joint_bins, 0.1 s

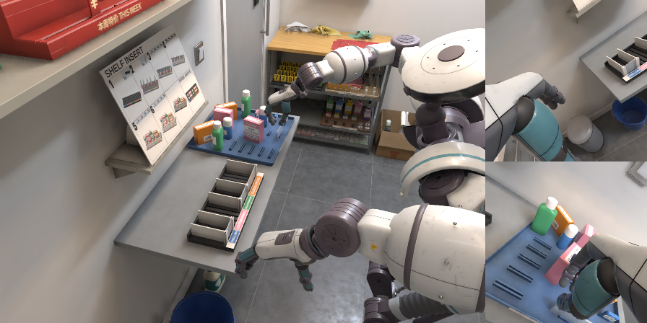R joints 141 79 -114 124 61 -59 55, 661 -371 119, 1 1 -100, 100 -1 1, 12, tips 21 42 153, 30 74 154, 6 75 154. L joints 78 129 -46 135 102 -43 20, 438 506 262, 0 0 -100, -100 0 0, 119, tips 22 14 152, 30 -130 154, 6 -130 154. Torso joints 392. Base. Camera 342 1014 972, 26 -75 -61, -95 -33 0

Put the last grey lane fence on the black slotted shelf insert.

125 132 129 125 129 131 122 26 128 128 128 128 128 128 128 128 128 128 128 128 128 128 128 128 255 128 128 128 128 128 128 128 128 128 128 128 128 128
